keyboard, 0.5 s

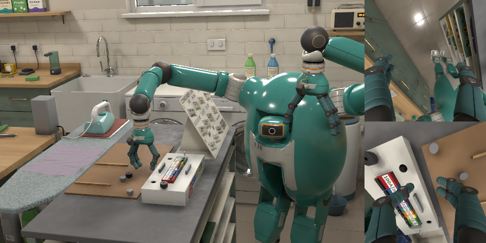R -168 655 1540, 1 100 -1, -87 2 49, 45, tips 0 -32 146, 12 30 146, -12 31 146. L 339 406 1193, 0 100 0, -73 0 69, 126, tips 0 75 145, 12 -74 147, -12 -74 147. Base. Camera 1647, -1 30 95, 100 5 0

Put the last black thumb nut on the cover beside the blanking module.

R> a63 f14 w89 e17
